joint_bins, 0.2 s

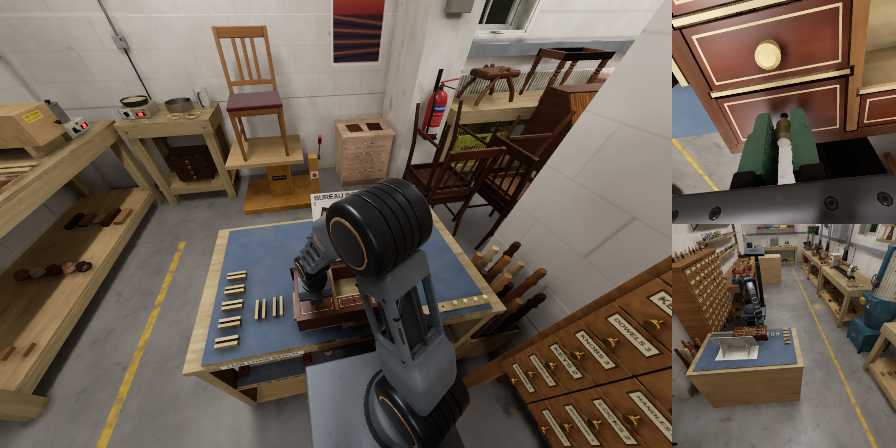R joints -26 22 131 1 27 26, 363 147 899, -1 0 -100, -2 -100 0, 15. Torso joints 531. Base. Head -11 44. Camera 21 151 1562, 70 -14 -70, -19 -98 0

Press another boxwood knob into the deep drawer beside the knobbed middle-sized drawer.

128 129 127 127 129 129 0 128 128 128 128 128 128
